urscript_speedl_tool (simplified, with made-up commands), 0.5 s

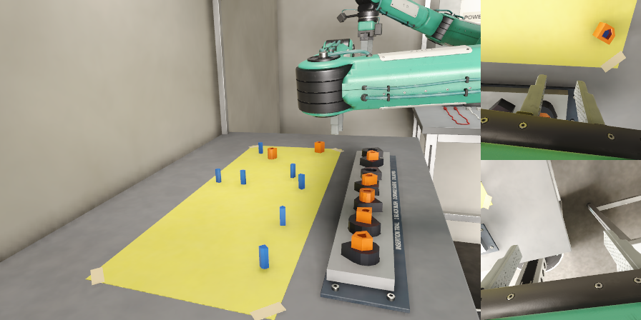R 430 60 1299, 0 100 0, 43 0 90, 110. L 264 234 1026, 1 100 -1, 47 0 88, 38. Base. Camera 326, -2 29 96, 100 5 0

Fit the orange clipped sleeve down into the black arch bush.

right: speedl(in_tool([0.000, 0.000, 0.000, 0.00, 0.00, 0.00]), a=5)
right: rq_move(0)
left: speedl(in_tool([0.119, 0.097, 0.065, -0.01, -0.01, 0.50]), a=5)
left: rq_move(167)
set_base([0.000, 0.000, 0.000])
